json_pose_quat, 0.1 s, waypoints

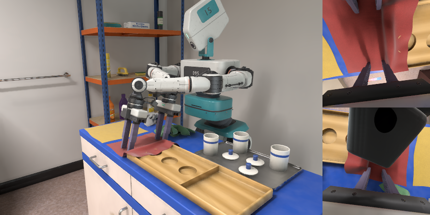R 511 144 16, 26 0 -97, -1 -100 0, 42. L 683 141 18, 26 0 -97, 1 100 0, 42. Base. Camera 1115 934 404, -59 -77 -24, -79 61 -1
{"right": {"position": [0.511, 0.144, 0.016], "rotation": [0.001, -0.991, 0.005, -0.132], "gripper": 0.042}, "left": {"position": [0.683, 0.141, 0.018], "rotation": [0.132, 0.004, 0.991, -0.001], "gripper": 0.042}, "base": [0.000, 0.000, 0.000]}

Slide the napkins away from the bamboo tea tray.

{"right": {"position": [0.512, 0.145, 0.012], "rotation": [-0.001, -0.992, 0.005, -0.124]}, "left": {"position": [0.683, 0.141, 0.015], "rotation": [0.124, 0.004, 0.992, 0.000]}, "base": [0.001, 0.000, 0.000]}
